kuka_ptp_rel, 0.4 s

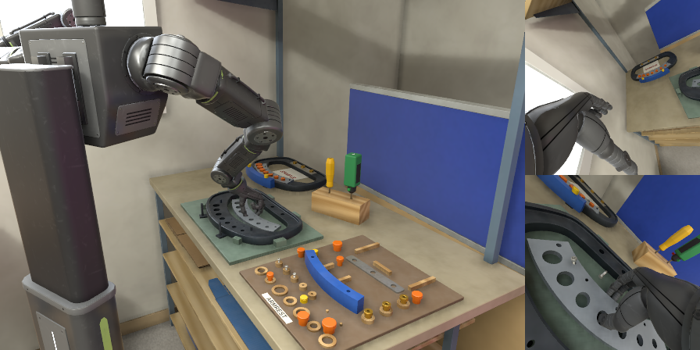R joints 61 12 -117 72 28 -67 124, 509 -78 24, 0 0 -100, 87 -49 0, 29, tips 13 19 105, 20 60 105, 5 60 106, -8 34 56, -18 32 50. L joints -66 79 94 128 86 -81 27, 383 402 488, 1 0 -100, -100 0 -1, 81, tips 13 10 103, 18 -89 104, 3 -90 105, -11 -90 102, -24 -88 86. Torso joints 890. Base. Camera -530 -805 609, 79 52 -33, 54 -84 -2

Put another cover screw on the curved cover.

R: PTP_REL {A1 -0.02, A2 -0.01, A3 0.03, A4 -0.05, A5 0.01, A6 0.02, A7 -0.05}
R: GRIP(8.7)
R: SET_thumb({thumb_x -0.1, thumb_y 6.6, thumb_z -0.4})
R: SET_index({index_x 0.0, index_y -4.0, index_z -0.4})
R: SET_middle({middle_x 0.0, middle_y -4.9, middle_z -0.3})
